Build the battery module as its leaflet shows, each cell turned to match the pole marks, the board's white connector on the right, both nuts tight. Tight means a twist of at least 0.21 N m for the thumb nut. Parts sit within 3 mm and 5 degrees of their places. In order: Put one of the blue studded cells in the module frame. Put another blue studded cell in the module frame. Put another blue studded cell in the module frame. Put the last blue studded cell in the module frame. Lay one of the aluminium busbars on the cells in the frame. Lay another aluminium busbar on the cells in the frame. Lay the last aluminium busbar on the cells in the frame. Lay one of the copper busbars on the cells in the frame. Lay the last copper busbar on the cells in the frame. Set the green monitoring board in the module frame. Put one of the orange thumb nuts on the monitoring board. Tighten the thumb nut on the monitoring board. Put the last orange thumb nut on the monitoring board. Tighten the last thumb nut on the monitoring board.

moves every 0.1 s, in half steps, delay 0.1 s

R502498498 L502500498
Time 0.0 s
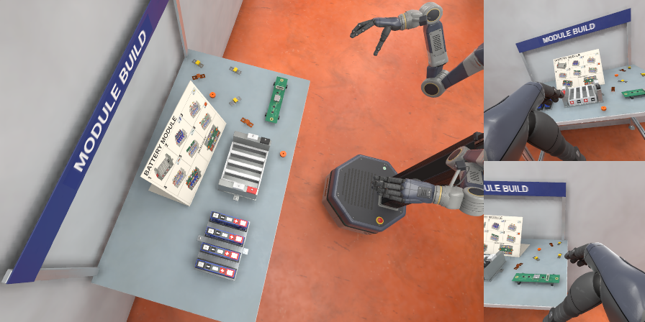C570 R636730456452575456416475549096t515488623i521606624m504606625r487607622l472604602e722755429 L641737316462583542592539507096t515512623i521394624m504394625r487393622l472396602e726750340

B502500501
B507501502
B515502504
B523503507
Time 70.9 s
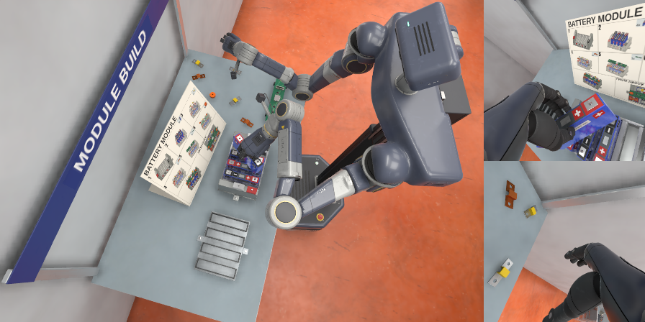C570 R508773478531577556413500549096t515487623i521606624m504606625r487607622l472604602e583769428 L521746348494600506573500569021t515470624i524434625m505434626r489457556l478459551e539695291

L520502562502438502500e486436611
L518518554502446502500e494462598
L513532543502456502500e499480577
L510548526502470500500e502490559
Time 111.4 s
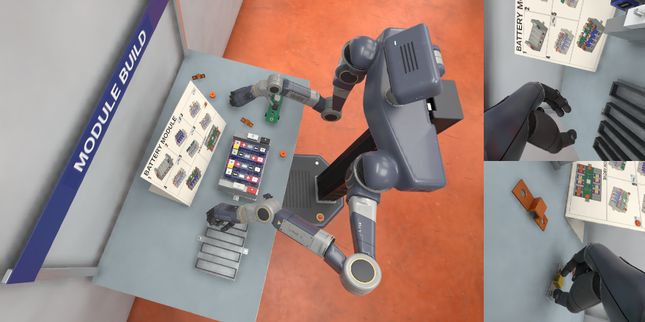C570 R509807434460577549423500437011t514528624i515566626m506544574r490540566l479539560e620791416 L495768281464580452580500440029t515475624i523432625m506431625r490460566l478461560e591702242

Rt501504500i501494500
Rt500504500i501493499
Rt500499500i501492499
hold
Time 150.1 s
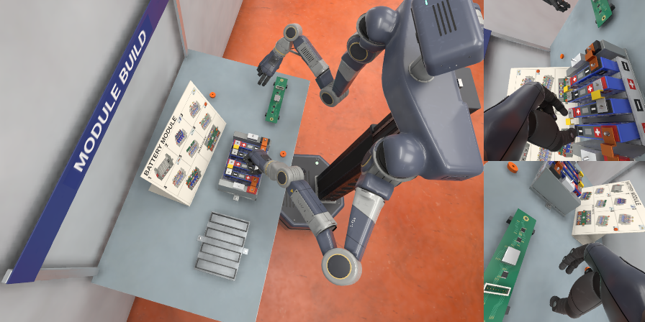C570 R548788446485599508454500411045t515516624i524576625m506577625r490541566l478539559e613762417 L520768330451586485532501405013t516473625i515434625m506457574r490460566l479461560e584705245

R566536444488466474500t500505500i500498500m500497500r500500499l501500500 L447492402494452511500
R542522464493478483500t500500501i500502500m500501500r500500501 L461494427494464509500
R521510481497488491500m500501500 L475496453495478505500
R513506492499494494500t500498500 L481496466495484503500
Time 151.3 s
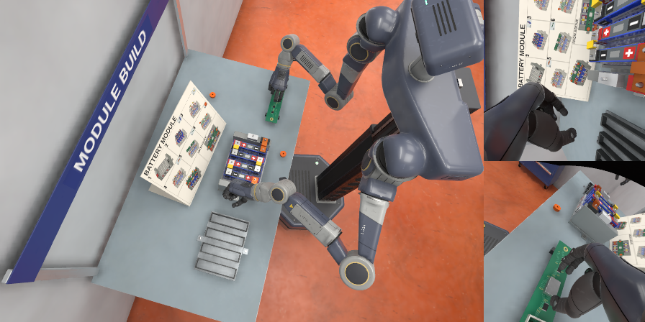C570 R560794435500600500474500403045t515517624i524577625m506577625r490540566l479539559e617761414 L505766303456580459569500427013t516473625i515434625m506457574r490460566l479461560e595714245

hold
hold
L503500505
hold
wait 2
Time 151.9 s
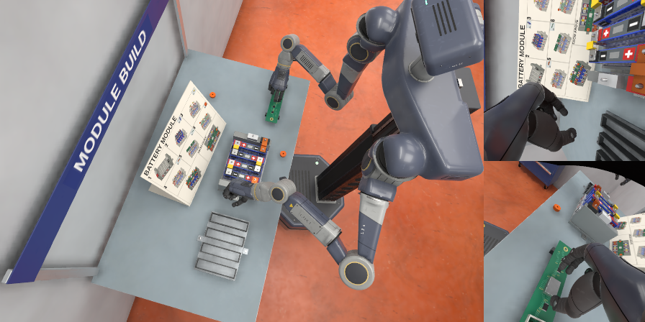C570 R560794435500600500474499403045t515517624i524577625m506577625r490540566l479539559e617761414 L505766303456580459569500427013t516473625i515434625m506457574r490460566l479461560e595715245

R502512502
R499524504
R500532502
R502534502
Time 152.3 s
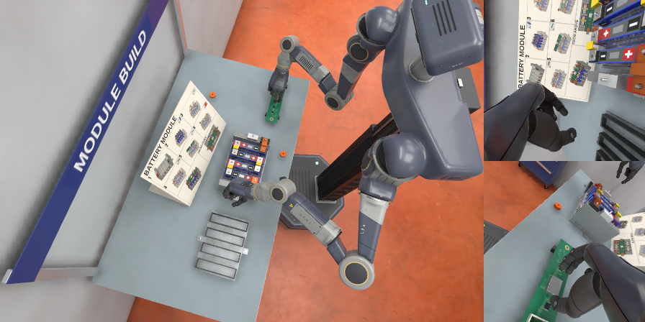C570 R559797436500600499474499403045t515517624i524577625m506577625r490540566l479539559e617761414 L505766303456580459569500427013t516473625i515434625m506457574r490460566l479461560e595715245

R502526502
R502516502
hold
hold
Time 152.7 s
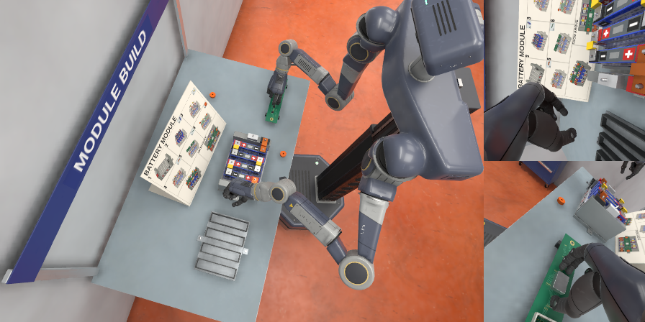C570 R559803436500600500474499403045t515517624i524577625m506577625r490540566l479539559e618761414 L505766303456580459569500427013t516473625i515434625m506457574r490460566l479461560e595715245

Rt500504500i500497500m500496500
R502502500500498500500t500505500i500496500m500495500
Rt500505500i500496500m500495500
R502502500500500500500t500505500i500496500m500495500
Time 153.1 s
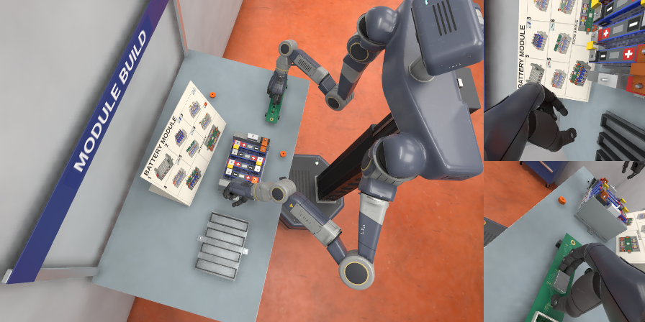C570 R559803436500600500475500403039t515519624i524574625m506573625r490540566l479539559e618761414 L505766303456580459569500427013t516473625i515434625m506457574r490460566l479461560e594715245

Ri500496500m500495500
Rt500504500i500496500m500501500
Rt500505500i500501500
Rm500502500
Rt500505500
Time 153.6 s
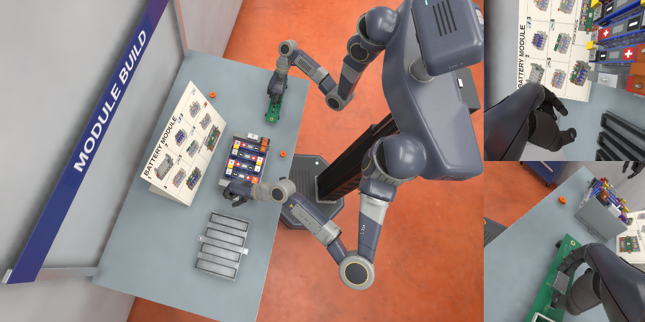C570 R559803436500600500474500403033t515523625i524571625m506572625r490540566l479539559e618761414 L505766303456580459569500427013t516473625i515434625m506457574r490460566l479461560e594715245

Rt500506500
hold
Rt500507499
Rt500507499
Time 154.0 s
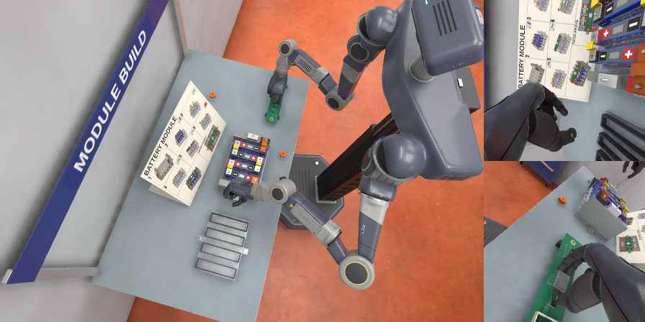C570 R559803436500600501474501403031t515526625i524572625m506572625r490540566l479539559e618761414 L506766303456580459569500427013t516473625i515434625m506457574r490460566l479461560e594715245

Rt500502499
Rt501508498i500496500m500495499r500500499
Rt502515496i499492499m500491498r500500497l500500497
Rt502520494i499490498m499489497
Rm499491497r500500497
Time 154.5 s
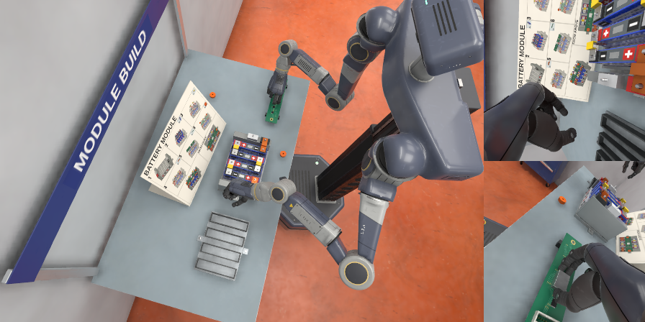C570 R559803436500600500474500403028t515528624i524571625m507571625r490540565l479539558e618761414 L505766303456580459569500427013t516473625i515434625m506457574r490460566l479461560e594715245

Rt502520494i499491498m499490497r500500497l501501498
Rr500500497l501501498
Rr500500497l500501498
R502500500
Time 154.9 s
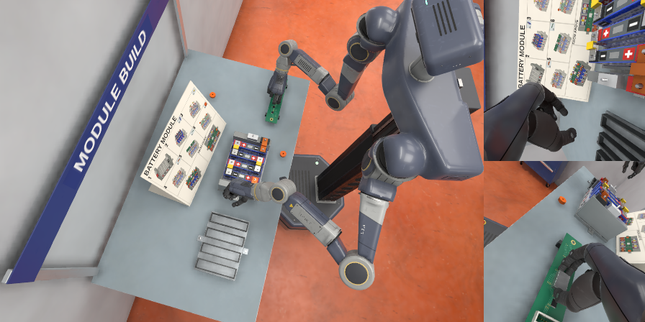C570 R559803436500600500475500403027t515529624i524571625m506571625r490540561l479540555e618761414 L505766303456580459569500427013t516473625i515434625m506457574r490460566l479461560e594715245

R500492498r500501497l500500498
R499482496
R493464483l500501498
R486448463r499501498
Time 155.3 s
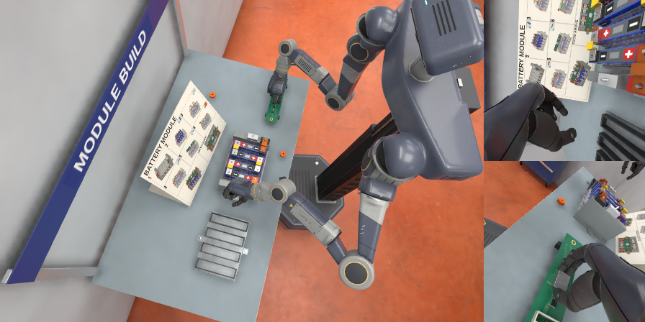C570 R559801436500600500474500403027t515529624i523571625m506571625r491541558l479540553e618761414 L505766303456580459569500427013t516473625i515434625m506457574r490460566l479461560e594715245

R477436442
R468430424
R464426413r500502499l500500499
R462428409
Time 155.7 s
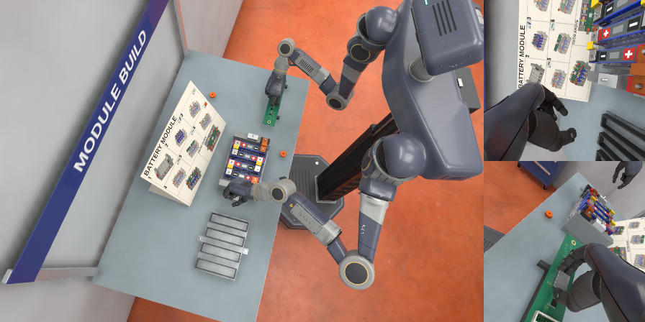C570 R554788423500600500475500403027t515529624i523571625m506571625r490542556l478541552e618761415 L506766303456580459569500427013t516473625i515434625m506457574r490460566l479461560e595715245

R461438406
R457452402
R456470396
R453484391
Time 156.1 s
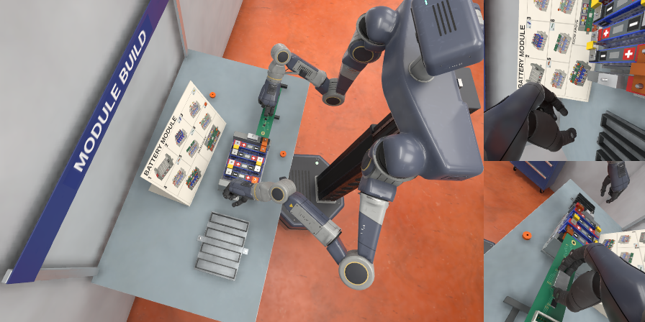C570 R544774402500600501475501403027t515529624i523571625m506571625r490543556l478541551e611762420 L505766303456580459569500427013t516473625i515434625m506457574r490460566l479461560e594715245

R451494389
R451500389
R451504389
R451504391
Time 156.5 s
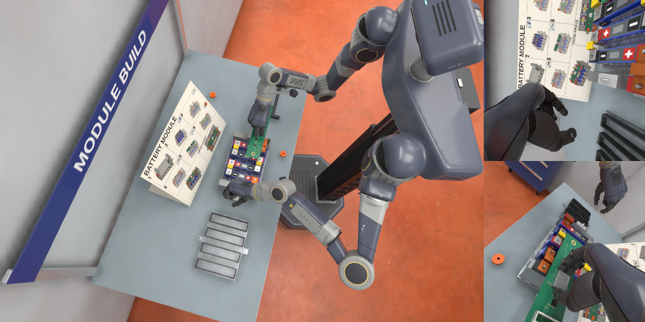C570 R534772377501600501475501403027t515529624i523571625m506571625r490543556l478541551e599760422 L505766303456580459569500427013t516473625i515434625m506457574r490460566l479461560e595715245

R454504397
R460506408
R471504432
R481502458
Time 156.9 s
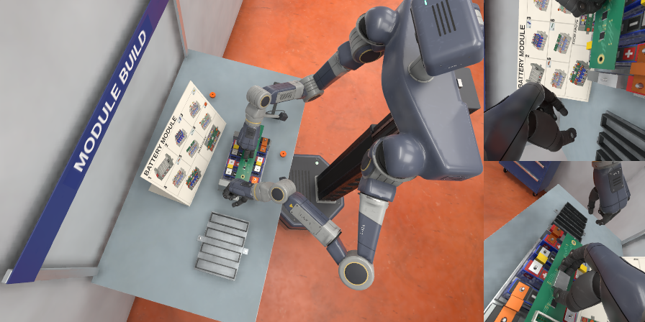C570 R524773354501600501475501403027t515529624i523571625m506571625r490543556l478541551e584756418 L505766303456580459569500427013t516473625i515434625m506457574r490460566l479461560e595715245

R490502484
R498500500
hold
hold
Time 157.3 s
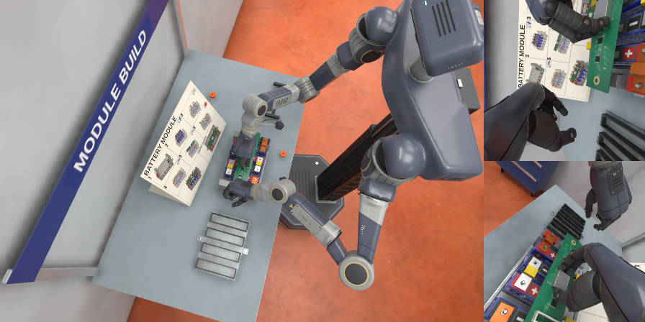C570 R521774348500600500475500403027t515529624i523571625m506571625r490543556l478541551e580754416 L505766303456580459569500427013t516473625i515434625m506457574r490460566l479461560e595715245

Rt501519494i499490498
hold
R501500504
R501500506
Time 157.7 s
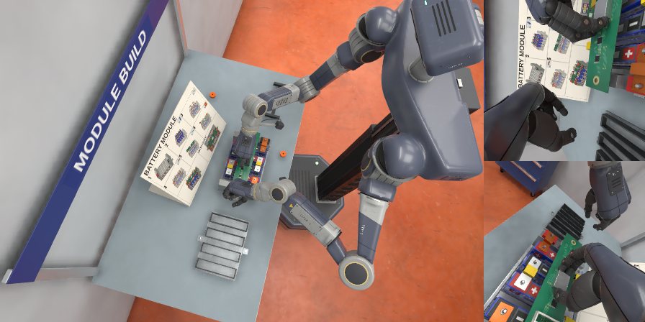C570 R521774348500600500474500403027t514529624i523571625m506571625r490543556l478541551e580754416 L505766303456580459569500427013t516473625i515434625m506457574r490460566l479461560e595715245

hold
hold
hold
R504502501
R504504501500502500500
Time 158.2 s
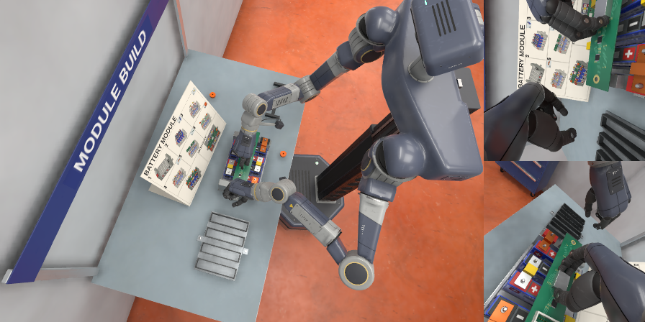C570 R521774349500600500474500403027t514529624i523571625m506571625r490543556l478541551e581754416 L505766303456580459569500427013t516473625i515434625m506457574r490460566l479461560e595715245

R504510503
R504514503
R504512503
R502508500
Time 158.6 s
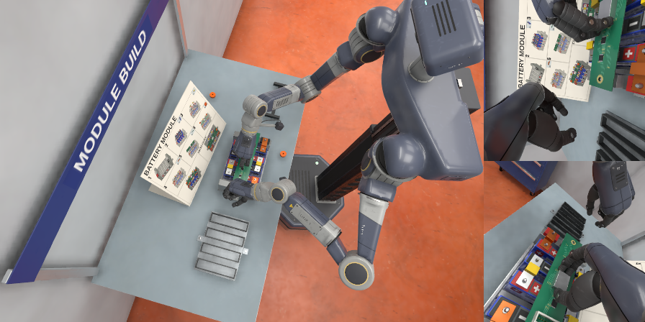C570 R521776349500600500474500404027t514529624i523571625m506571625r490543556l478541551e582755417 L505766303456580459569500427013t516473625i515434625m506457574r490460566l479461560e595715245

hold
R504500503
hold
hold
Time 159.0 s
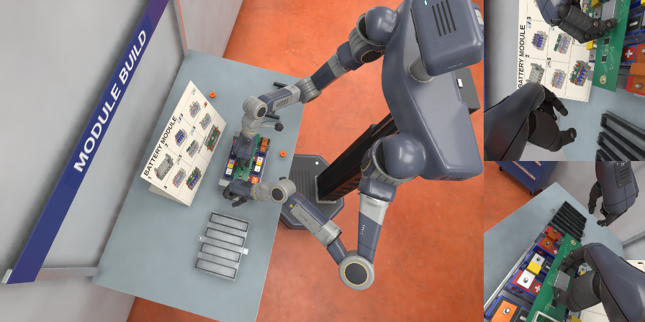C570 R521778348500600500474500404027t514529624i523571625m506571625r490543556l478541551e582755417 L505766303456580459569500427013t516473625i515434625m506457574r490460566l479461560e595715245

hold
hold
R502504500t501510498i500495499m500495499
R502508500t500499500i500499500m500499500
Rt500499500i500502500m500501500
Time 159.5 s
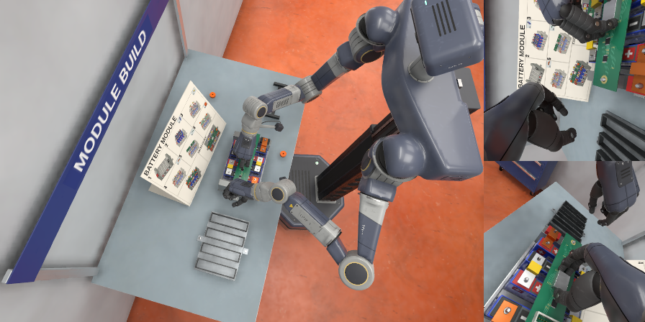C570 R521778348500600500474500404027t514528624i524571625m506571625r490543556l478541551e583755417 L505766303456580459569500427013t516473625i515434625m506457574r490460566l479461560e595715245

R502500502t500498500i500503500m500503500
Rt500497500i500504500m500504500
Rt500491500i500505500m500506500r500499502l500499501
Rt501491500i500502500m500503500r500496504l501498505
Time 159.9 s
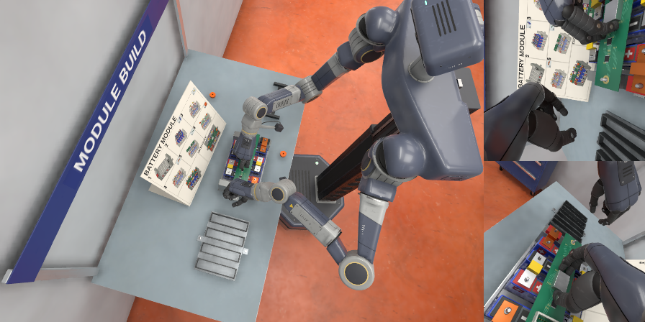C570 R521779348500600500474500404035t514525625i524575625m506575626r490543556l478541551e583755417 L505766303456580459569500427013t516473625i515434625m506457574r490460566l479461560e595715245

Rt501494500m500500499r500499505l500499504
Rt501498500m500499500r500499503l500499503
Rr500501504l501499504
Rl501499504
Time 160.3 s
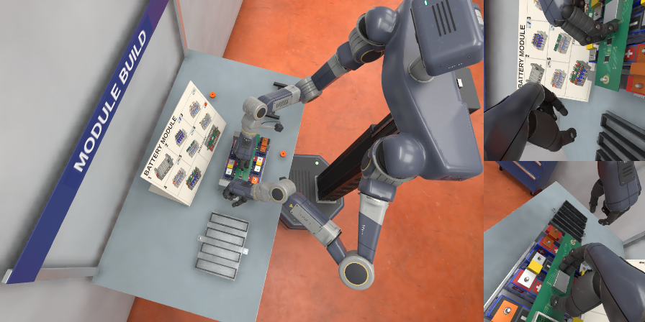C570 R521779348500600500474500404043t515518625i524576625m506576625r490541561l478539555e583755417 L505766303456580459569500427013t516473625i515434625m506457574r490460566l479461560e595715245

Rr500501503
Rr500500502
Rt500501500i500499500m500499500l500500501
R502492502r500499501
R502484502r500499501
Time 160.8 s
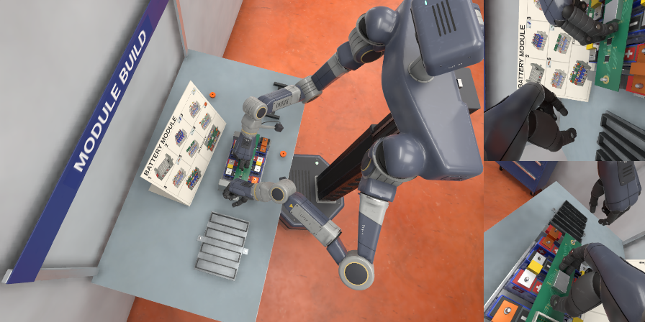C570 R521779348500600500474500404043t515518625i524576625m506576625r490541565l479539559e583755417 L505766303456580459569500427013t516473625i515434625m506457574r490460566l479461560e595715245

R501466506
R500448510500502500500
R491438529500510500500
R479438551500516500500
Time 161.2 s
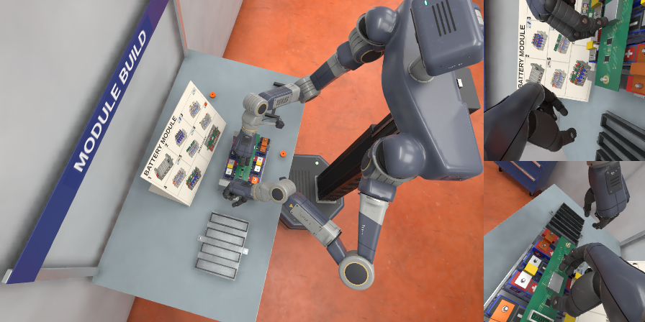C570 R521772349500600500473500404042t515518625i524575625m506575625r490540566l478539560e580754417 L505766303456580459569500427013t516473625i515434625m506457574r490460566l479461560e595715245

R469446576500524500500
R462456597500530498500
R458460609500534498500
R456462610500536500500
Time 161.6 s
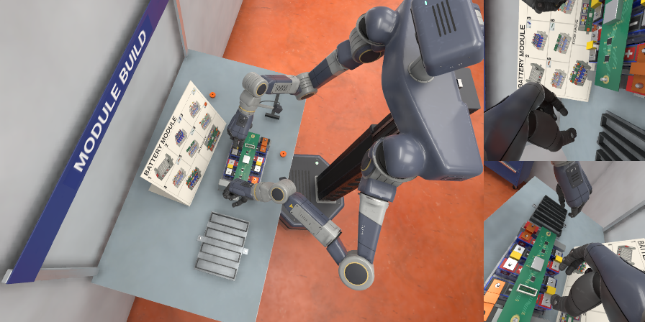C570 R514760365500600500457500410042t515518625i524575625m506575625r490540566l478539560e578753420 L505766303456580459569500427013t516473625i515434625m506457574r490460566l479461560e595715245

R456462610500536500500
R455462612502536500500
R456464610502536500500
R456464610500536500500e474478534
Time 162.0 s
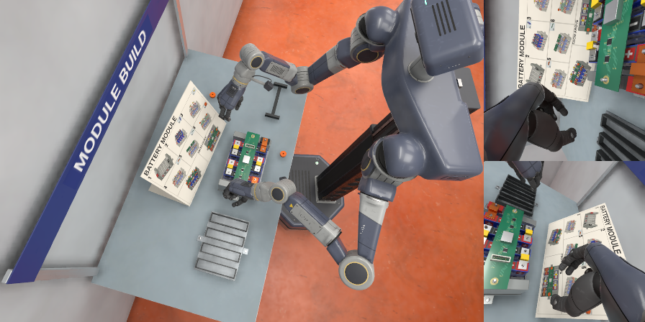C570 R502751392500600500431500428042t515518625i524575625m506575625r490540566l478539560e574749427 L505766303456580459569500427013t516473625i515434625m506457574r490460566l479461560e595715245

R456464610500536500500
R456468610502536500500
R459490603502534500500
R465516590500530502500
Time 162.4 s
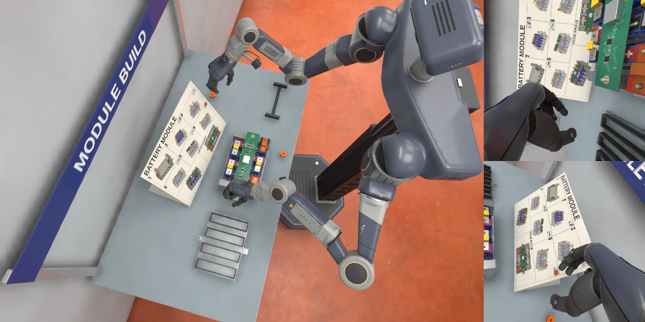C570 R492744416500600500414500449042t515518625i524575625m506575625r490540566l478539560e569745434 L505766303456580459569500427013t516473625i515434625m506457574r490460566l479461560e595715245

R472550572500524502500
R479584553502516500500
R485606540502512500500
R489616533502512502500
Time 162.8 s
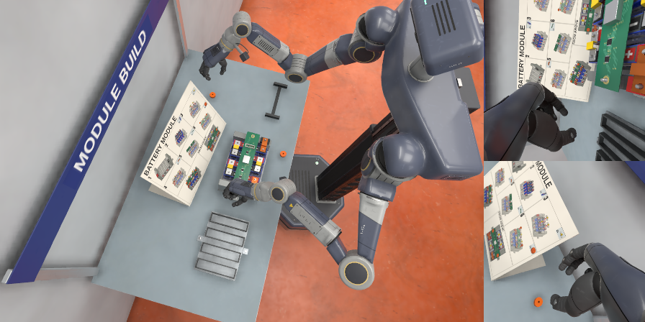C570 R486755430501600500407500463042t515518625i524575625m506575625r490540566l478539560e572747435 L505766303456580459569500427013t516473625i515434625m506457574r490460566l479461560e595715245

R491620531502510502500
R491620529500510502500
R492610525500508502500
R493598519502506502500
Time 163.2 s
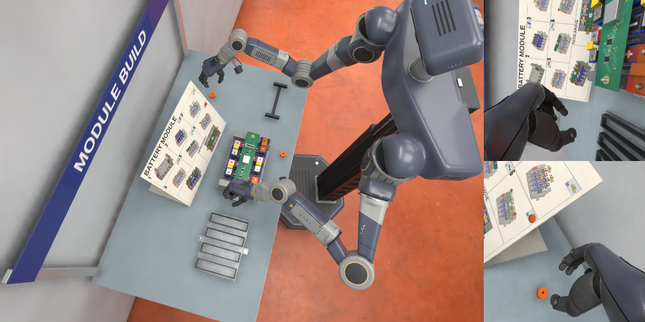C570 R483781437500600499404500471042t515518625i524575625m506575625r490540566l478539560e579752433 L505766303456580459569500427013t516473625i515434625m506457574r490460566l479461560e595715245

R496572512502504502500
R501546504
R502522498
R502508498
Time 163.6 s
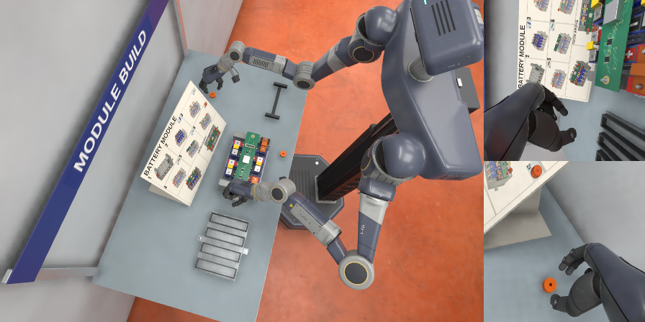C570 R482798440500600500403500474042t515518625i524575625m506575625r490540566l478539560e581753432 L505766303456580459569500427013t516473625i515434625m506457574r490460566l479461560e595715245

R502500498500500500500
R502498500
hold
R500506500
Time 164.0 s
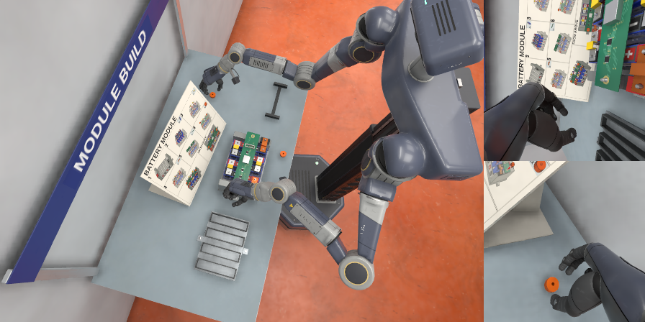C570 R482798440500600500403500474042t515518625i524575625m506575625r490540566l478539560e581753432 L505766303456580459569500427013t516473625i515434625m506457574r490460566l479461560e595715245

R500518498
R503528496
R504534499
R502528500
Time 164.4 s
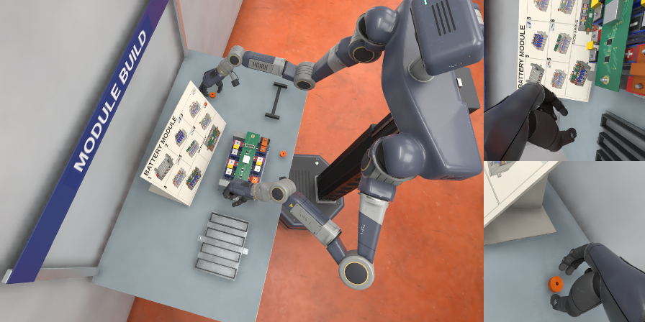C570 R482804440500600500403500474042t515518625i524575625m506575625r490540566l478539560e581753431 L505766303456580459569500427013t516473625i515434625m506457574r490460566l479461560e595715245

R502516500
R502506500
R502502500
hold
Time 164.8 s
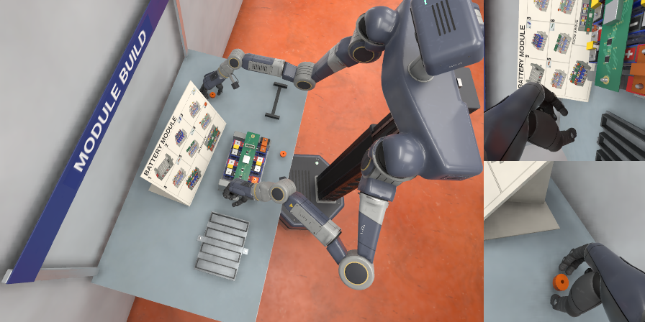C570 R482807440500600500403500474042t515518625i524575625m506575625r490540566l478539560e581753431 L505766303456580459569500427013t516473625i515434625m506457574r490460566l479461560e595715245

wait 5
Rt500505500i500495500m500495500
hold
Rt500505500i500495500m500495500
R502498498t500505500i500495500m500495500
Rt500505500i500495500m500495500
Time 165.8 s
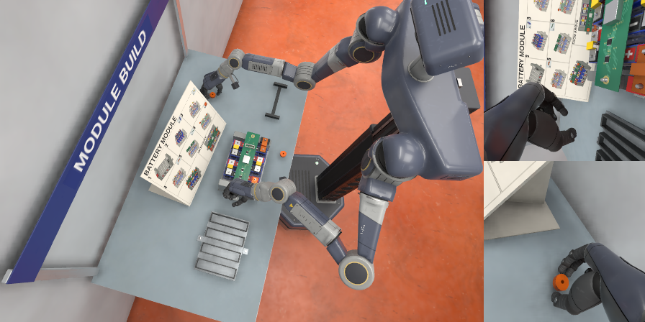C570 R482807440500600500403500474032t515523625i524570625m506570625r490540566l478539560e581753431 L505766303456580459569500427013t516473625i515434625m506457574r490460566l479461560e595715245

Rt500505500i500495500m500495500
Rt500505500i500495500m500495500
Rt500501500i500495500m500499500
Ri500494500
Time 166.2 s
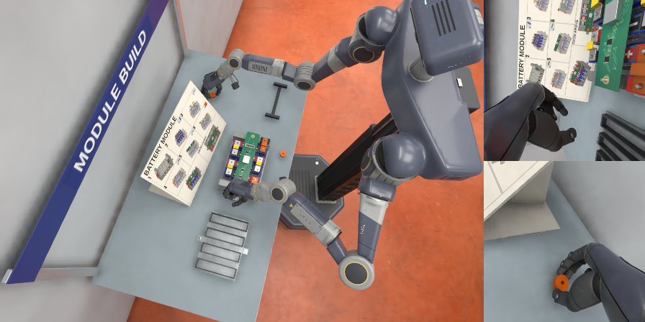C570 R482807439500600500403500474022t515528625i524564626m506565626r490540566l478539560e582753431 L505766303456580459569500427013t516473625i515434625m506457574r490460566l479461560e595715245

Rt500507498i500498499m500496498
Rt501514496i499497498m500494497r500500498l501501498
Rm500494498r500500497
Rt501513496i499495498m500494498r500500497l501500497
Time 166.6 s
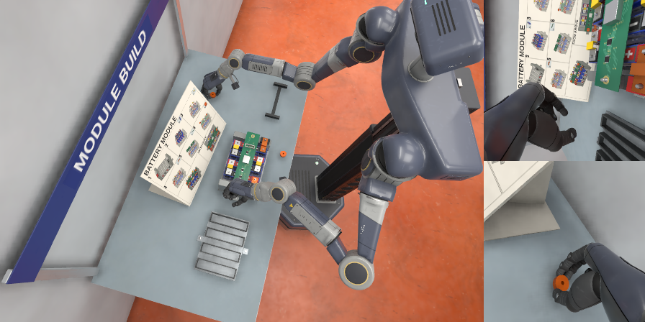C570 R482807439500600500403500474020t515528625i524562625m506564625r490540565l479539559e582753431 L505766303456580459569500427013t516473625i515434625m506457574r490460566l479461560e595715245

Rm500493498r500500497l501500497
Rt500512497r500500497
Rr500500497l500500498
Rr500500497l500500498
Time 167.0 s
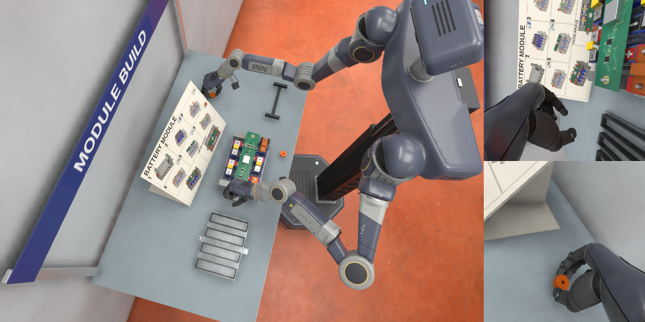C570 R482807439500600500403500474019t516529624i524563625m506565625r490540561l479539555e582753431 L505766303456580459569500427013t516473625i515434625m506457574r490460566l479461560e595715245

R504496501
R504488501r500501498l500501498
R505476497500498500500
R510456487500492500500
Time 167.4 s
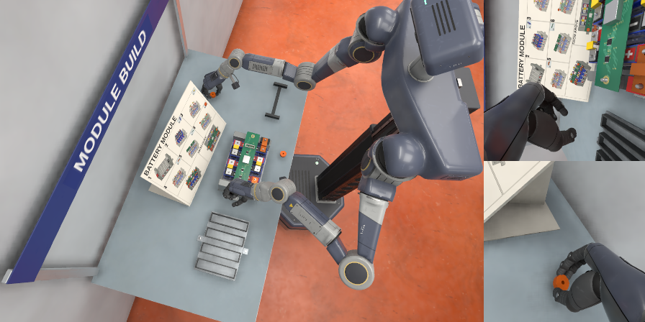C570 R482805439500600500403500474019t516529624i524563625m506565625r491541558l479540553e582753431 L505766303456580459569500427013t516473625i515434625m506457574r490460566l479461560e595715245

R520436477500486500500r499501499l500501499
R528420464500480500500t500514496i499494498m500492497
R536408453500474500500t501515496i499493499m500491497l500501499
R539402446500470500500t501517495i499492498m500490496r500501499
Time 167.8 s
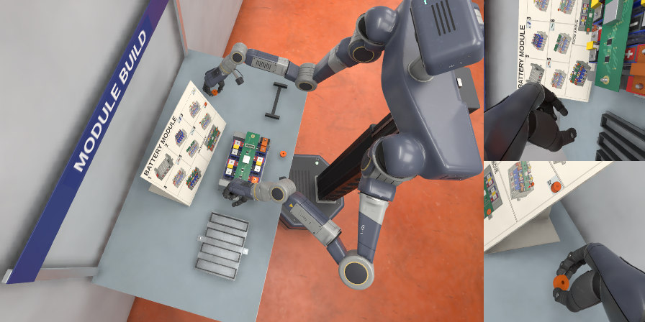C570 R486793434500600500406500465019t516529624i524562625m506565625r490542557l478541552e584754431 L505766303456580459569500427013t516473625i515434625m506457574r490460566l479461560e595715245

R544408440498468498500
R550424433498464498500r500501499
R555444424500458498500
R563470413500452498500
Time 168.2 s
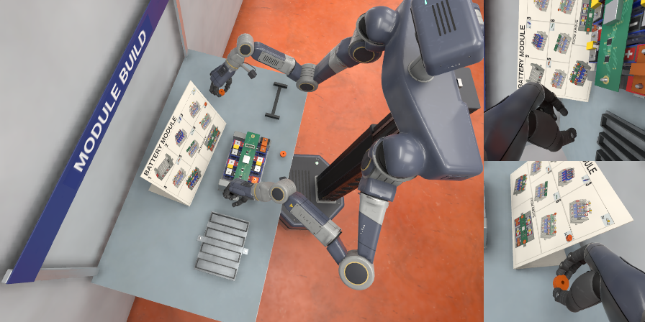C570 R496772419499600500420500440018t516529624i524562625m507564625r490543556l478542551e584755430 L505766303456580459569500427013t516473625i515434625m506457574r490460566l479461560e595715245

R568490406498448500500
R573498403498446500500
R573502401498446498500
R573504403500446498500
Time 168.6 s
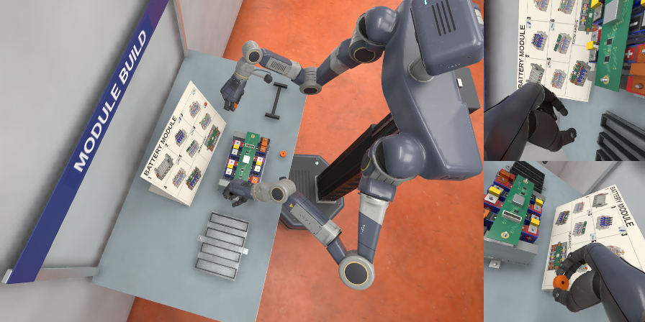C570 R511769399499600500449500414018t516529624i524562625m507564625r490543556l478542551e588757427 L505766303456580459569500427013t516473625i515434625m506457574r490460566l479461560e595715245

R570508406500448500500
R560510419498454500500
R547512437498464498500i498493498m499491497
R531512462498478498500t501515496i499494498m499492497
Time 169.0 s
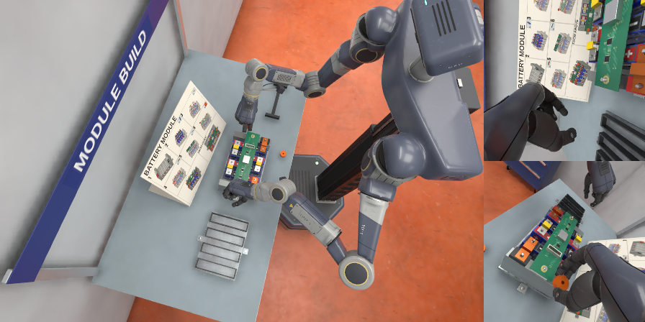C570 R524771381499600500480500402018t516529624i524562625m507564625r490543556l478542551e590757424 L505766303456580459569500427013t516473625i515434625m506457574r490460566l479461560e595715245

R517510481498488500500t501512497i499495499m499493498
R507506493
Rm500493497
Ri499495498
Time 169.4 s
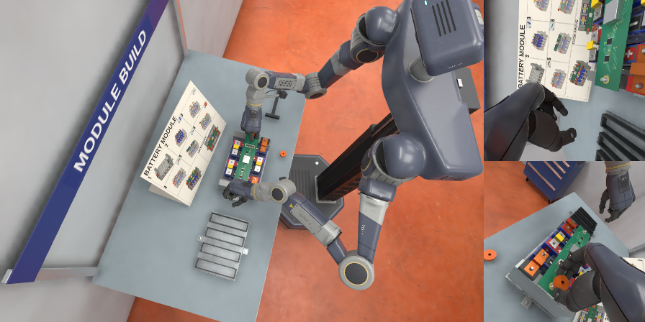C570 R528773375500600500491500400019t516529624i524562626m506564626r490543556l478542551e590758423 L505766303456580459569500427013t516473625i515434625m506457574r490460566l479461560e595715245

hold
hold
R504500503
R506502503
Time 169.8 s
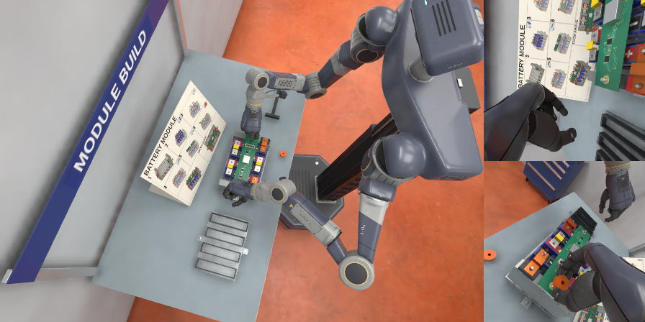C570 R528774375500600500491500400019t516529624i524562625m506564625r490543556l478542551e590758423 L505766303456580459569500427013t516473625i515434625m506457574r490460566l479461560e595715245

R504504503
R502506502
R502508502500506500500
R502508502500516500500t499513497
